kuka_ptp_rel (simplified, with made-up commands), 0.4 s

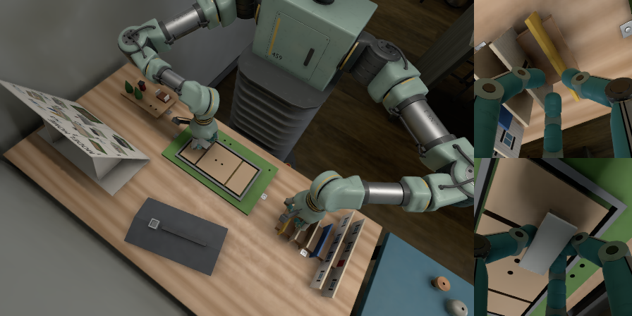R joints 70 35 -87 124 -145 112 52, 380 -126 69, 0 -1 -100, -100 1 0, 12, tips 0 -24 145, 5 8 142, -4 8 141. L joints 95 56 -109 117 -121 90 -56, 431 282 114, 0 0 -100, -1 -100 0, 19, tips 0 18 147, 15 -9 147, -15 -9 147. Torso joints 388. Base. Camera 732 151 859, -42 -16 -89, -55 82 11

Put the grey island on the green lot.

R: PTP_REL {A1 0.13, A2 -8.84, A3 -0.59, A4 -5.87, A5 -0.98, A6 0.76, A7 2.54}
R: GRIP(19.9)
L: PTP_REL {A1 0.02, A2 -0.01, A3 0.00, A4 0.07, A5 -0.03, A6 0.03, A7 0.06}
L: GRIP(19.8)
